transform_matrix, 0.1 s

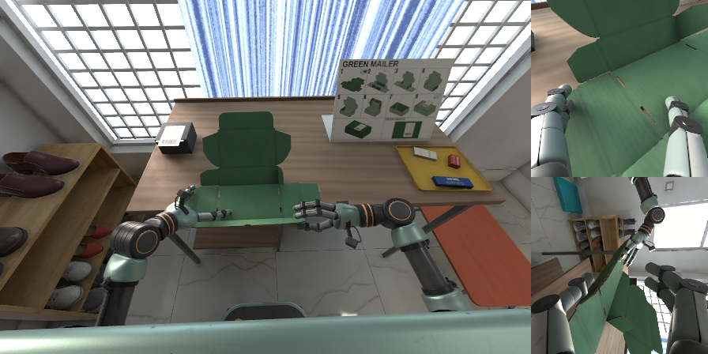R 361 -109 843, 6 98 -21, 3 21 98, 72, tips 0 -45 145, 12 44 147, -12 44 147. L 454 169 799, 71 -42 -56, -54 -84 -6, 126, tips 0 75 146, 12 -74 147, -12 -74 147. Base. Head -2 52. Camera 124 -4 1341, 62 -2 -79, -3 -100 0
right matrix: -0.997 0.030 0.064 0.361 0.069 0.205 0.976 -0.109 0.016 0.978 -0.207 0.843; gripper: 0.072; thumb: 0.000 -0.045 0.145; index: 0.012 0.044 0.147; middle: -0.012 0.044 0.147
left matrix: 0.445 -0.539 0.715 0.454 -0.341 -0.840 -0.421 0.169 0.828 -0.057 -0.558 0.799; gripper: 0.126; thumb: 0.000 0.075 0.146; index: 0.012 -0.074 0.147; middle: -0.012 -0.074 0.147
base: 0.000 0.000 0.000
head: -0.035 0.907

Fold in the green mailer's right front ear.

right matrix: -0.999 0.034 0.040 0.380 0.047 0.223 0.974 -0.105 0.024 0.974 -0.224 0.857
left matrix: 0.465 -0.536 0.704 0.453 -0.343 -0.843 -0.415 0.170 0.816 -0.049 -0.576 0.788; gripper: 0.117; thumb: 0.000 0.071 0.147; middle: -0.012 -0.062 0.150
head: -0.035 0.909
